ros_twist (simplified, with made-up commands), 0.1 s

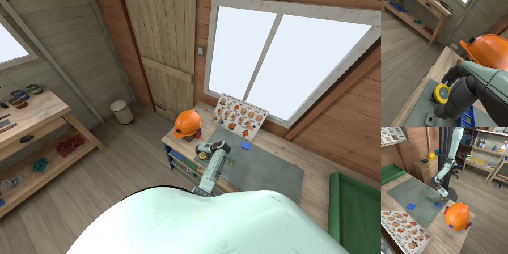R 395 -383 59, -1 0 -100, 96 27 -1, 65, tips 19 14 148, 30 98 150, 8 98 150, -13 49 79. Base. Head -36 52. Camera 91 -45 980, 50 -36 -78, -59 -81 0

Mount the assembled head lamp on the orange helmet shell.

twist: {linear: {x: 0.001, y: -0.002, z: -0.013}, angular: {x: 0.00, y: 0.00, z: 0.00}}
gripper: {position: 0.057}
thumb: {thumb_x: 0.000, thumb_y: 0.040, thumb_z: 0.000}
index: {index_x: 0.000, index_y: -0.040, index_z: 0.000}
middle: {middle_x: 0.000, middle_y: -0.030, middle_z: 0.000}
ring: {ring_x: 0.000, ring_y: 0.000, ring_z: 0.000}
cmd_vel: {linear: {x: 0.000, y: 0.000}, angular: {z: 0.00}}
head: {pan: 0.00, tilt: 0.00}
